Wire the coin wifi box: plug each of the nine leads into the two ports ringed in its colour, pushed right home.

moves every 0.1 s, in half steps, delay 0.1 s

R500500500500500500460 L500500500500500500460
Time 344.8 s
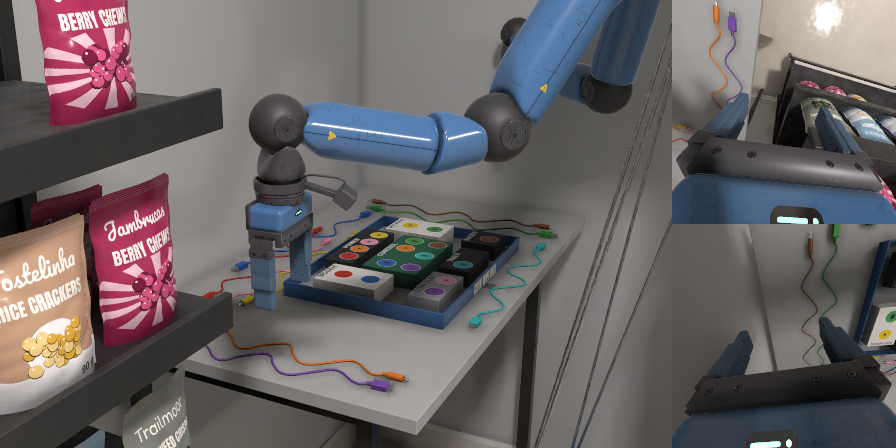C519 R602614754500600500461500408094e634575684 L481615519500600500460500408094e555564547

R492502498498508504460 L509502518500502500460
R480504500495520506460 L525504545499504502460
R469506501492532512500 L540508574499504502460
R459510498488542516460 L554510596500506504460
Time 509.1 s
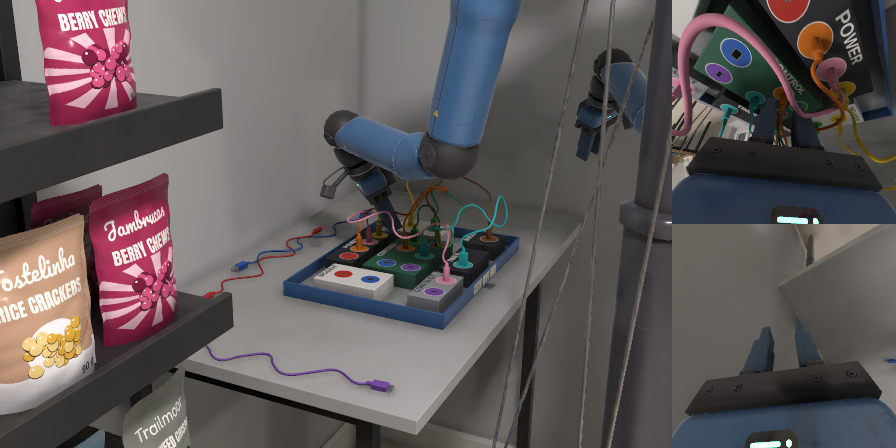C519 R643622734495592538424521439032e655585634 L526640666541591510477500597025e545584593

L462398464514472502507
L460396463520464500500
L459394465522456506500
L465392466524452509500
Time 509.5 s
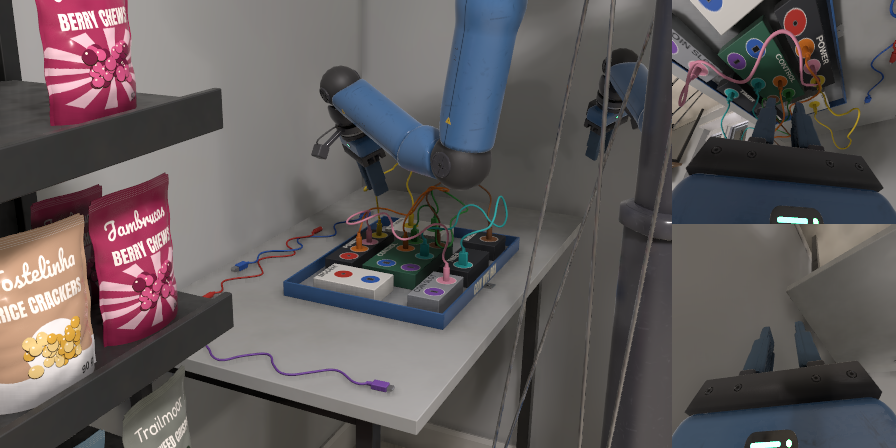C519 R647622735497592538422522441032e655585634 L517617659530592527457488589025e549586585

L472394465526450510500
L471406468525450507500
L463422476523450507500
L449444482517446506500
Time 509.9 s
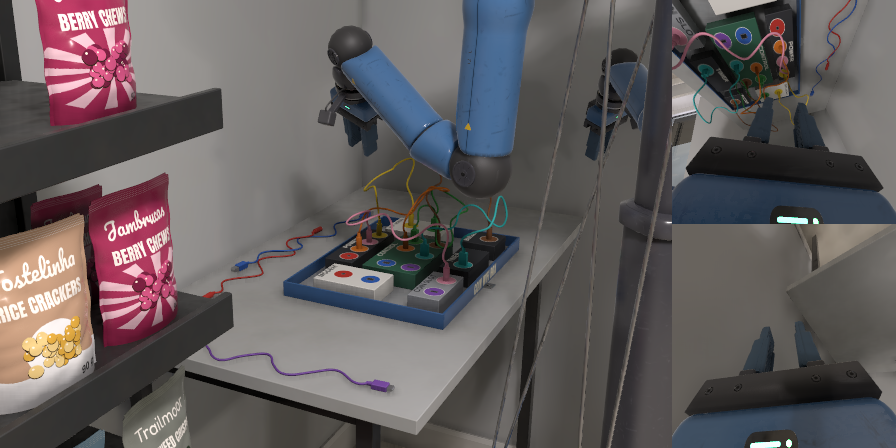C519 R647622735497592539422522442032e655585634 L510594651508585551429469563032e556587577

L437462488514444504500
L433472493514446502500
R500500500 L433476493514446502500
L432476490514444504500
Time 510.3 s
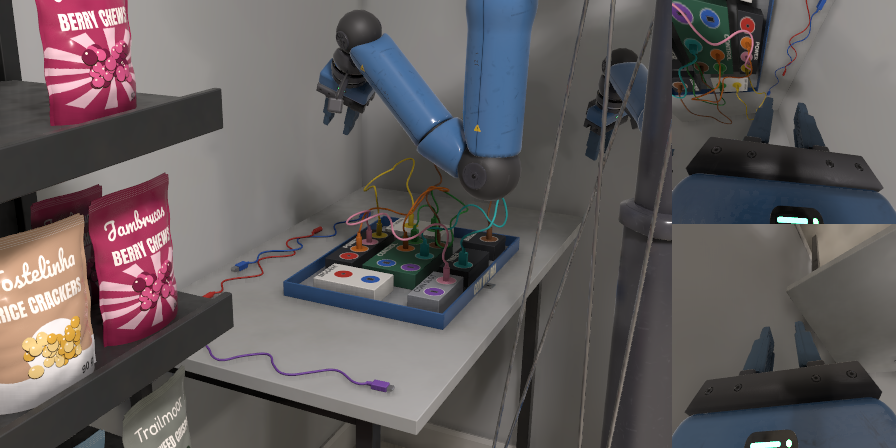C519 R647622735497592539422522442032e655585634 L497584648482578559412460525032e558587575

L433476488515446505500
L434478489515448505500
L439480489515452505500
L451484490514462504500
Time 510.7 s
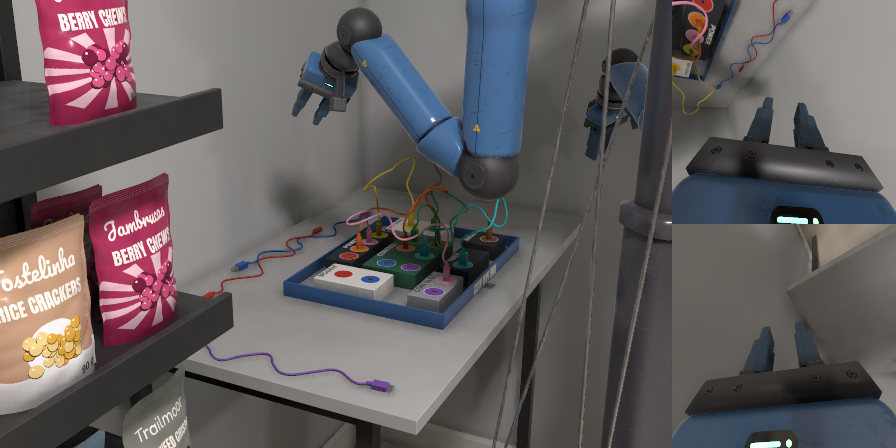C519 R647622735497592539422522442032e655585634 L482579646455571554411458482032e558587575

L466488493509472504500
L482494496504486502500
hold
hold
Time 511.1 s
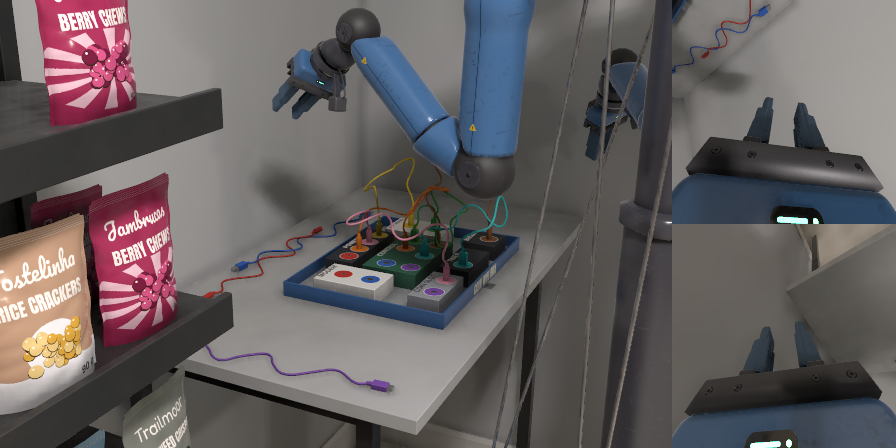C519 R647622735497592539422522442032e655585634 L474577645442566548418458461032e556587576

L503500499500500500500
hold
L500500500 B502499506
B505497517
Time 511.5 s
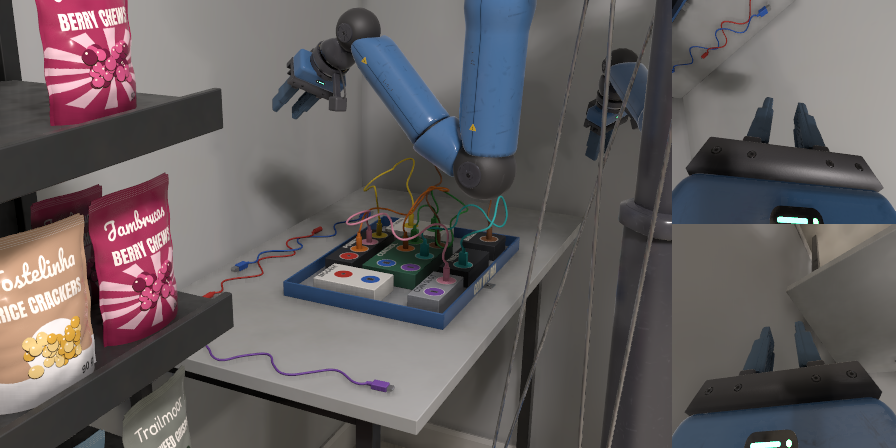C519 R647622735497592539422522442032e655585634 L474577644442566548419458460032e556587576

B508495530
B511494541
B514493551
B516491559
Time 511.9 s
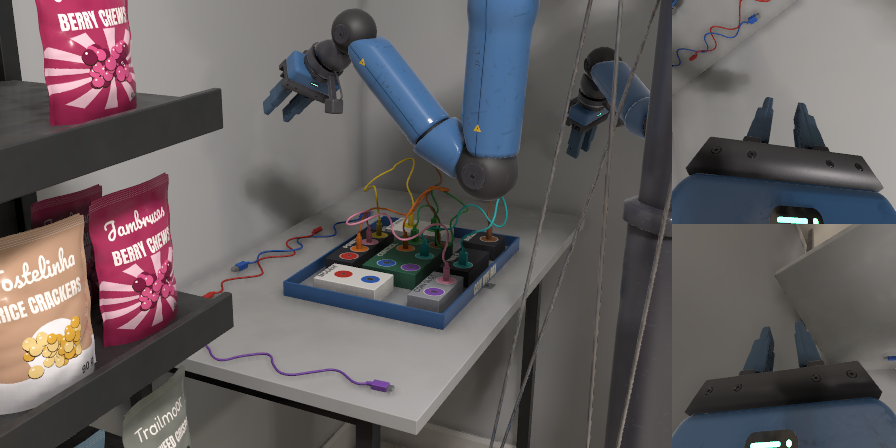C519 R637622739494592538426522436032e651585641 L470577637439566544421458455032e557587575

B518490565
B520490570
B521490574
B520490575
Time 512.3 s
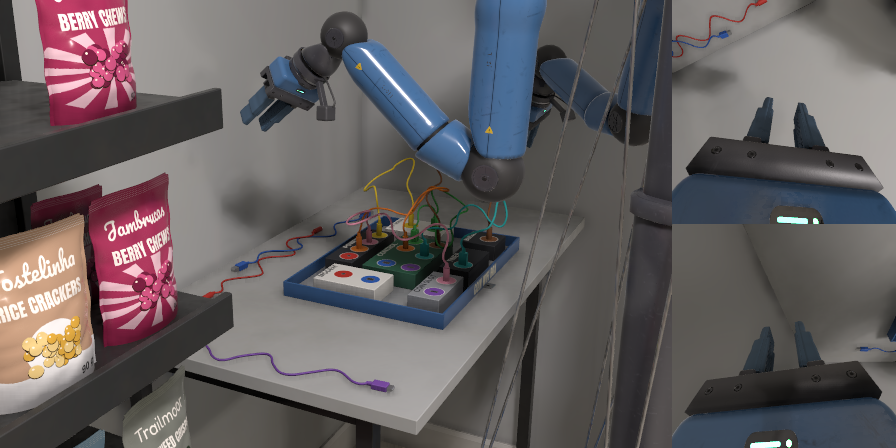C519 R602622750486592536442522422032e638585656 L461577615431566530433458439032e559587573

B520490574
B519491570
B518491565
B516492558
